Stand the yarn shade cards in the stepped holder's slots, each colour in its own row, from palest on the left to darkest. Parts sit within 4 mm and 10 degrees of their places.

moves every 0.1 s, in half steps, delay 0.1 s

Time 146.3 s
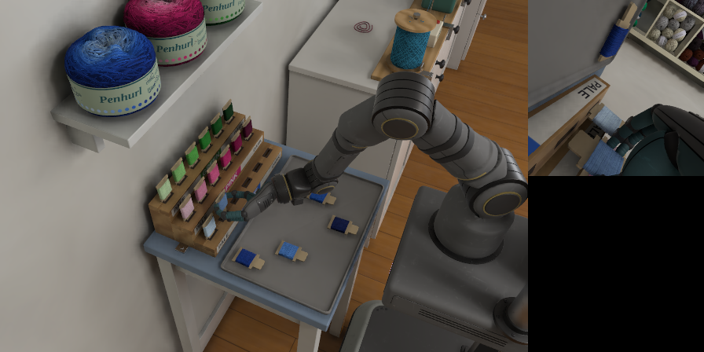C547 R478711423411525538460500408030t513518604i518560605m503561605e555627404

R501504502
R502508503503500501500
R502508503
R500508504t500509499i500494499
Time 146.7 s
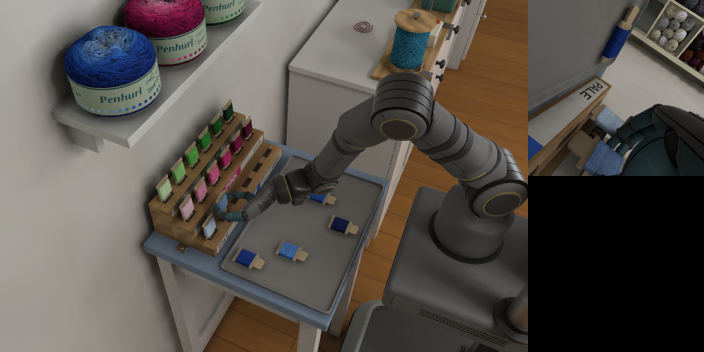C547 R478712423411524539460501408030t513518604i518560606m503561605e554627404

R499506503
R501506502
R500506500
R500508500t501508499i500495499
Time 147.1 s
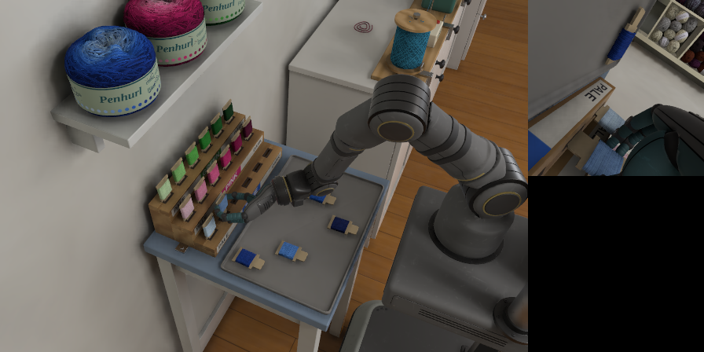C547 R478713423411524539460501408030t512518605i518560606m503561605e553628404

hold
Rt501507499i500496499m500498500
hold
hold
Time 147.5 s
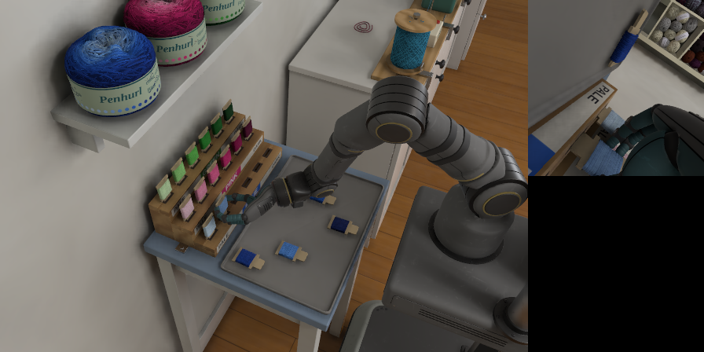C547 R478714423411524539460501408031t512517605i518560605m503561605e553629404

R501506502
R501514502t500505499i500497499
R501514502t500502500i500499500m500499500
R501510502t500499500i500501500m500501500
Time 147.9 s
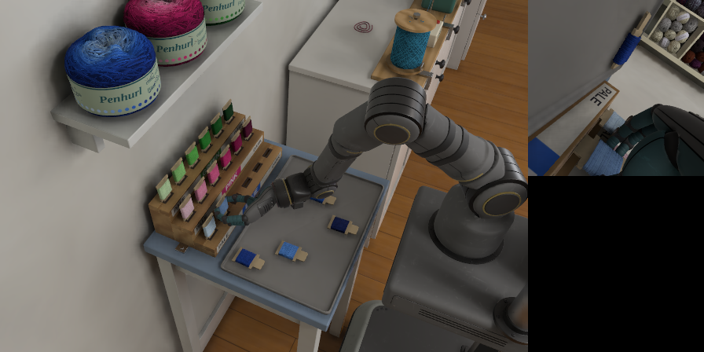C547 R478715423411524539460501408031t512517605i518561605m503561605e552630404

Rt500499500i500501500m500502500
R503500501499500498500t500498500i500502500m500502500
R508496498496500493500t500497500i500503500m500503500
R515494494493500488500t500496500i500504500m500503500
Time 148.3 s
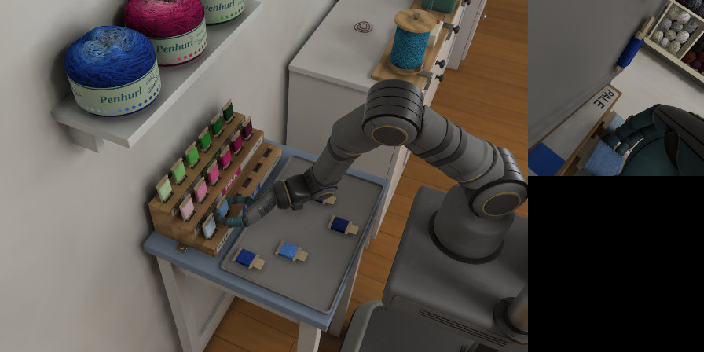C547 R478716423411525539460501408035t512515605i518562605m503563606e552631404

R526490490488500475500i500503500
R532486487483498466500t500499500
R538484486481498458500t500499500i500502500m500502500
R538484486479496454500
